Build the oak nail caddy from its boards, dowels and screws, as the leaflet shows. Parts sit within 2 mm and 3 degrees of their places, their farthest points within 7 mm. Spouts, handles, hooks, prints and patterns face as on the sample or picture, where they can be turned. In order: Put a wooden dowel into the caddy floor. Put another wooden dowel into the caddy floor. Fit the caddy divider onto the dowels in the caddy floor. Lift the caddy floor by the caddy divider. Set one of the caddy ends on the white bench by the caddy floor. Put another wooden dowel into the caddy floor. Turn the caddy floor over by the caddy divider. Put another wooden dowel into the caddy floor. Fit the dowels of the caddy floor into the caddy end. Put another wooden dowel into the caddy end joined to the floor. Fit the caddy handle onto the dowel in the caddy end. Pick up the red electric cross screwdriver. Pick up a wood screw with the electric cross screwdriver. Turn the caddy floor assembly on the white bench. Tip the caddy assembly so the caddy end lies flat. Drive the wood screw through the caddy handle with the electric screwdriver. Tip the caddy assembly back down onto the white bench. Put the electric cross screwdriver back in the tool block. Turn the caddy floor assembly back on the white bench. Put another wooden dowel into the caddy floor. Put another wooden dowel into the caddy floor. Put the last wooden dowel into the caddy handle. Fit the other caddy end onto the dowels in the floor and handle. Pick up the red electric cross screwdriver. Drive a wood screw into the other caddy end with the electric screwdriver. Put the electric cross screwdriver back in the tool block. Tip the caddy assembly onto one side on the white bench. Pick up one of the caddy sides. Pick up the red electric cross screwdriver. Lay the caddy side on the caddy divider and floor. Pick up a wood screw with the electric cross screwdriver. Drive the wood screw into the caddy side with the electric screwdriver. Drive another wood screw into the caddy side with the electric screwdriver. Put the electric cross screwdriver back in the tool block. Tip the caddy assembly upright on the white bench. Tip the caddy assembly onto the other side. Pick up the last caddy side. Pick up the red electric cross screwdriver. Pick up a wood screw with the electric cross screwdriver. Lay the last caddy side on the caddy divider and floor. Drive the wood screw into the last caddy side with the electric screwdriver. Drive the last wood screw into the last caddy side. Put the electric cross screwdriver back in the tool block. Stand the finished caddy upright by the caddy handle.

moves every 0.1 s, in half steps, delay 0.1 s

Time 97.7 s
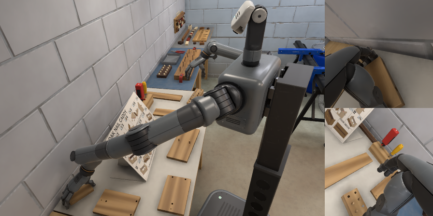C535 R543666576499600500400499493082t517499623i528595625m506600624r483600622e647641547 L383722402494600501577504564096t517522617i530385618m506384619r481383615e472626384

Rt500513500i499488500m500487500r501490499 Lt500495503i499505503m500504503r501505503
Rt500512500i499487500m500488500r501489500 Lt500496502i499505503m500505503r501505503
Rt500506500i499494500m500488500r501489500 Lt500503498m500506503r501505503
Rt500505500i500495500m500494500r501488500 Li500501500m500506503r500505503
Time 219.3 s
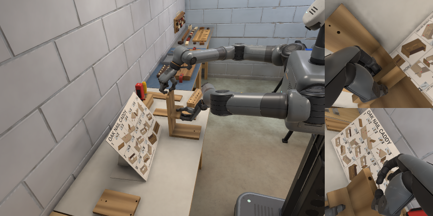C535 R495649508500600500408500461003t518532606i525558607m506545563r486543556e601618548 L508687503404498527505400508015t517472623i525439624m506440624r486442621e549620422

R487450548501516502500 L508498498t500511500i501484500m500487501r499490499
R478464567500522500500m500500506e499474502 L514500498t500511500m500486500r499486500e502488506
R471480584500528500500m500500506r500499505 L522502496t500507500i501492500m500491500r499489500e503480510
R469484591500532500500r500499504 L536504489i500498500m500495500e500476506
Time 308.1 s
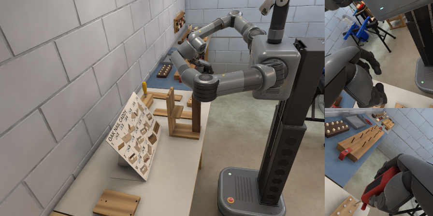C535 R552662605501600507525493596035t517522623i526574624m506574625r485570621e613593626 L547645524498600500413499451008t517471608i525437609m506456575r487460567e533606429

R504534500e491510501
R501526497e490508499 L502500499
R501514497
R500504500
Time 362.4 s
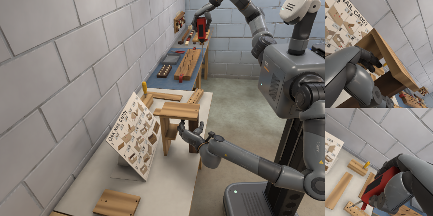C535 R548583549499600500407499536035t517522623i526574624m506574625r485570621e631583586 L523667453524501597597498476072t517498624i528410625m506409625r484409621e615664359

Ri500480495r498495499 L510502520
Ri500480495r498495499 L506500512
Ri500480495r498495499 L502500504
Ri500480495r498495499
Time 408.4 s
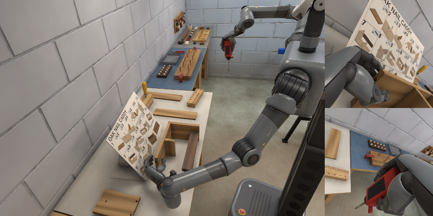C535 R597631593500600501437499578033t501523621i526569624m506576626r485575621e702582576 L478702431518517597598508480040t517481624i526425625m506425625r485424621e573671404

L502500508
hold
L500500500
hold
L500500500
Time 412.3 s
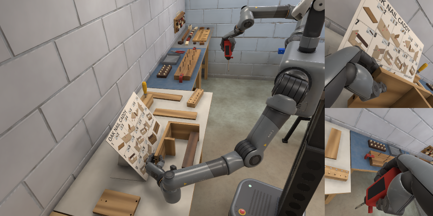C535 R597631593500600501437499578033t501523621i526569624m506576626r485575622e702583576 L478698433518524595598508480009t516467623i525441625m506442624r487443622e577674404

L507448524480498505500
L508440528475498506500
L510434536472500508500e523510503
L512428544470500509500r501511495
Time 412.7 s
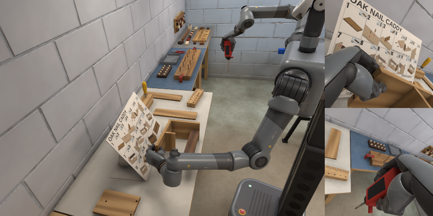C535 R597631593500600501437499578033t501523621i526569624m506576626r485575622e702582576 L479687439516542589597509479009t516467623i525441625m506441624r486442622e584676404

L515426552468500510500
L515430556467500508500
L515434561466500509500
L516438565466500509500
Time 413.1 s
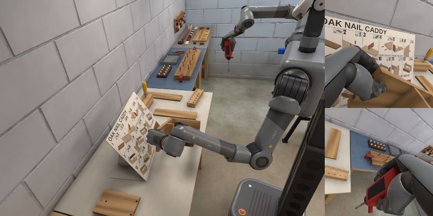C535 R597631593500600501437499578033t501523621i526569624m506576626r485575622e702582576 L483672451512564576597510476009t516467623i525441625m506442624r487443622e584676403

L518444569467500508500
L517448571467500508500
L519454575466500509500
L520460576467498511500
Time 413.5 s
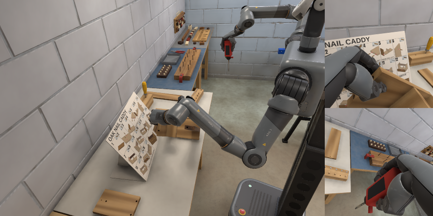C535 R597631593500600501437499578033t501523621i526569624m506576626r485575622e702582576 L486663464509580559596509474009t516467623i525441625m506442624r487442622e580674404

L521466581466498509500
Rt518549478 L520474584466500509500
L520480584466500509500
L521488585467500508500
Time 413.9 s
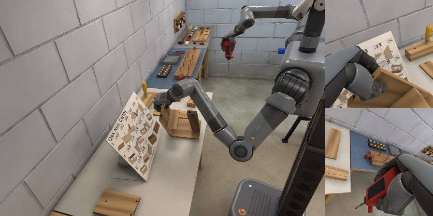C535 R597631593500600501437499578033t502523621i526569624m506576626r485575621e702582576 L491656484501594533595509471009t516467623i525441625m506442624r487443622e566668411

L521494585467500508500
L522500583467500508500
L520504576470500509500
L516506570472500508500
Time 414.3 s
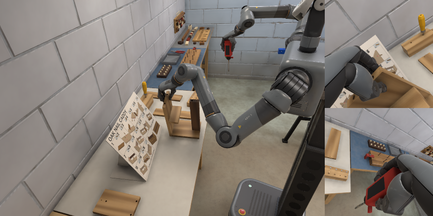C535 R597631593500600501437499578033t502523621i526569624m506576626r485575621e702582576 L496655501495599509595508469009t517467623i525441625m506442624r487443621e557661423

L512508556478500506500
L511508545483500506500
R498496497 L509508534486500504500
L508508528488500503500
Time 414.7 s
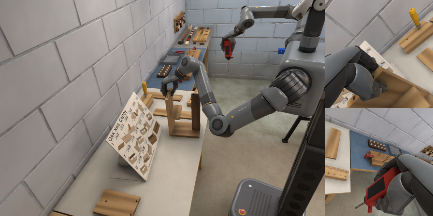C535 R597631593500600501437499578033t502523621i526569624m506576626r485575621e702582576 L498657511491599495595507468009t517467623i525441625m506442624r487444621e554657431

L507506524490500503500
L505506520490500503500
R502498499 L505504516
Rt515549477 L503502510497502502500
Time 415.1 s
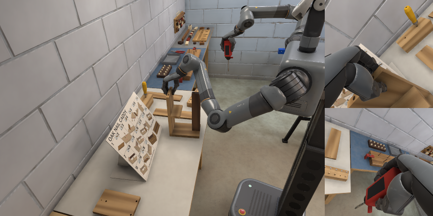C535 R597631593500600501437499578033t502523621i526569624m506576626r485575621e702582576 L499659516489599487595506468009t517467623i525441625m506442624r487444621e553655437

hold
L502500499500500500500
hold
hold
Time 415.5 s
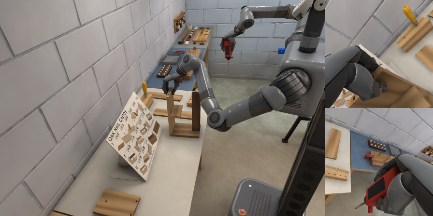C535 R597631593500600501437499578033t501523621i526569624m506576626r485575622e702582576 L499659516489598486595506468009t517467623i525441625m506442624r487444621e553654438

L500500500t506461481i498523490m500511495r500507497
Lt502486495i499508497m500504498r500502499
L497500499t500501500i500499500m500499500r500499500
L497498499t500501500i500499500m500499500r500499500
L497498499t500501500i500498500m500498500r500498500
L499498498500498500500t500501500i500498500m500498500r500497500
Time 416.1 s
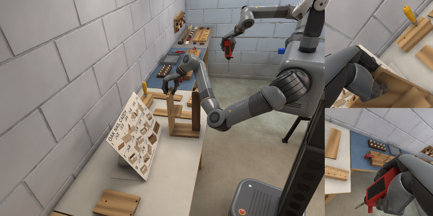C535 R597631593500600501437499578033t501523621i526569624m506576626r485575622e702582576 L499659517489598486594506468014t517470624i525439625m506440625r486442621e552654439

L499494498t500504500i501495500m500494500r499493500
L500488500500500500500t500509499i501490500m500489500r499489500
L502476503t500514499i501488500m500487500r499486500
L505464504t500509500r499489500
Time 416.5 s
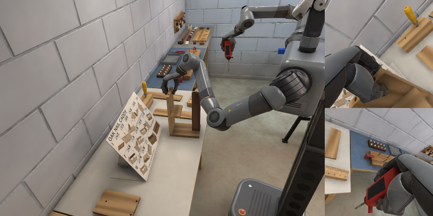C535 R597631593500600501437499578033t501523621i526569624m506576626r485575622e702582576 L499657517489598486595506468027t517476623i525432625m506432625r486433621e552653440

L506454506t500504500
L506452506
L505462504t500499500
L504476502
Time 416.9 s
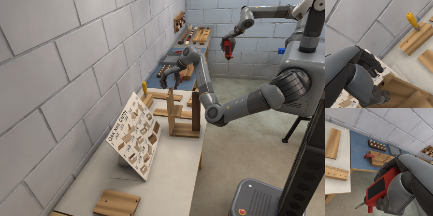C535 R597631593500600501437499578033t501523621i526569624m506576626r485575622e702582576 L500648518489598486595506468041t517483623i526425625m506425625r485425621e550649443

L501488502
L500496500
hold
hold
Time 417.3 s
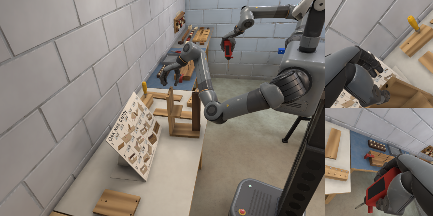C535 R597631593500600501437499578033t501523621i526569624m506576626r485575622e702582576 L500645519489598486595506468041t517482623i526425625m506425625r485425621e550648444

hold
hold
L501500497
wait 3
B502500504
B510500514
B520501529
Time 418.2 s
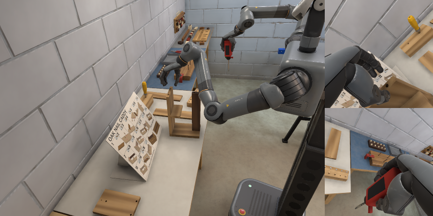C535 R596631593500600501437499577033t501523621i526569624m506576626r485575622e699582577 L500645518489598486595506469041t517482623i526425625m506425625r485425621e549648444

R490500499 L490504499 B531501544
Rt518549478 B539502555
R484500499 L487506497 B546503564
B550503570
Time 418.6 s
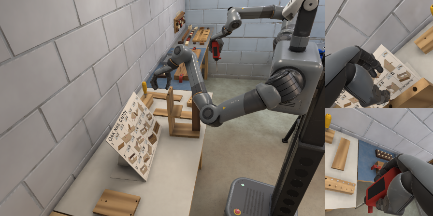C535 R565631590499600501427499568033t502523621i526569624m506576626r485575622e666582590 L480645503491598484598506482041t517482623i526425625m506425625r485425621e538648434

L500500494 B552504572
R503496495 B552504571
B550504568
B545503560
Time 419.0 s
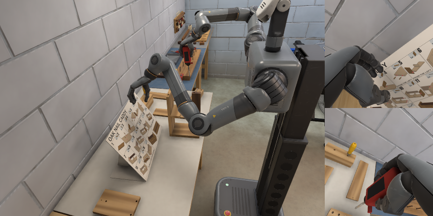C535 R518631576500600501413499550033t503523621i526570624m506576626r485575621e616583599 L454645472495598483600506504041t517482623i526425625m506425625r485425621e526648419

B538502551
L508496501 B530502540
R512494501 B520501527
L510492504 B510501512
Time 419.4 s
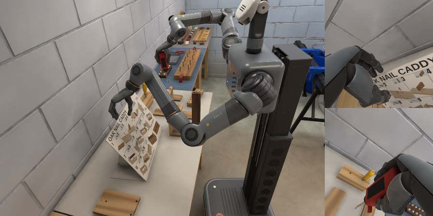C535 R487631561500600501407500536033t503523621i526570624m506576626r485575621e586583599 L440646449498598482598505519041t517482623i526425625m506425625r485425621e521648408

R512494504t515549478
L508494506
hold
hold
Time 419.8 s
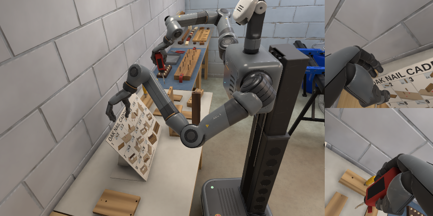C535 R487631561499600501407499536033t502523621i526569624m506576626r485575622e586582599 L440645448498598482598506520041t517482623i526425625m506425625r485425621e520648409

hold
hold
hold
R504496502
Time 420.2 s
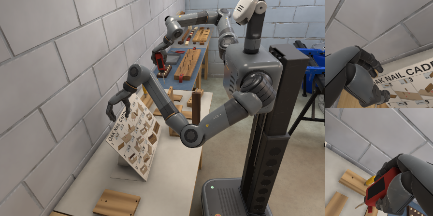C535 R486631561500600501407499536033t502523621i526569624m506576626r485575622e586582599 L440645448498598482598506520041t517482623i526425625m506425625r485425621e520648409

hold
B500500500
R492502498500502500500
R484508498502504502500
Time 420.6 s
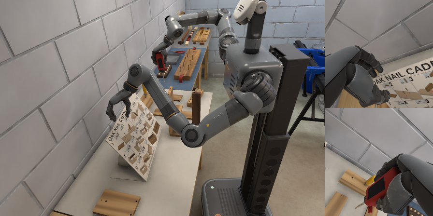C535 R486631561499600500407499536033t502523621i526569624m506576626r485575622e585583599 L440645448498598482598506520041t517482623i526425625m506425625r485425621e520648409

R466518499502508502500
R446528499502512504500
R428538501504516504500
R416546501504520506500
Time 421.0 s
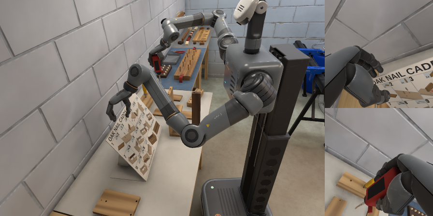C535 R477636561497600502409497542033t502523621i526569624m506576626r485575622e572586600 L440645448498598482598506520041t517482623i526425625m506425625r485425621e520648409

R410550499504522508500
R412548499504522508500
R416546499504520506500
R424548499506520506500
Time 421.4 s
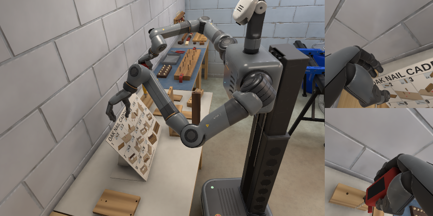C535 R457647561494600505418492556033t502523621i526569624m506576626r485575622e552594596 L440645448498598482598506520041t517482623i526425625m506425625r485425621e520648409

R440548501504516506500e440524473
R460546501502510506500
R480540500
R494536500
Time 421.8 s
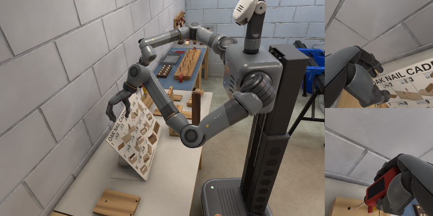C535 R445658561492599507424489564033t502523621i526569624m506576626r485575622e542599591 L440645448498598482598506520041t517482623i526425625m506425625r485425621e520648409

R500526500
R502516498
R502506498
hold
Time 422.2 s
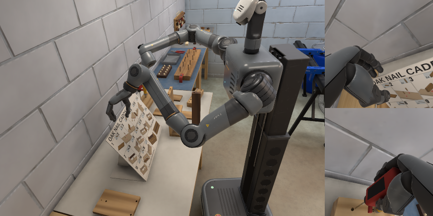C535 R445664561491599507424488564033t502523621i526569624m506576626r485575622e541601591 L440645448498598482598506520041t517482623i526425625m506425625r485425621e520648409

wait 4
R502496500
hold
hold
R502498500500502500500
